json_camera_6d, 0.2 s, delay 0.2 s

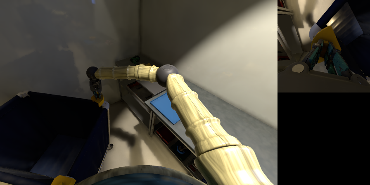R -334 25 900, -14 67 73, -95 13 -30, 15. Base. Head -5 42. Camera 766, 0 -74 -67
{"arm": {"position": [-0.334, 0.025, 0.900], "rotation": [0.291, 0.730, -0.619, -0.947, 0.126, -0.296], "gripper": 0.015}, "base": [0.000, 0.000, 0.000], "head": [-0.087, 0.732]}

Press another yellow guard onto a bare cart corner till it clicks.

{"arm": {"position": [-0.387, 0.061, 0.893], "rotation": [0.571, 0.549, -0.611, -0.821, 0.381, -0.425], "gripper": 0.000}, "base": [0.000, 0.000, 0.000], "head": [-0.088, 0.732]}
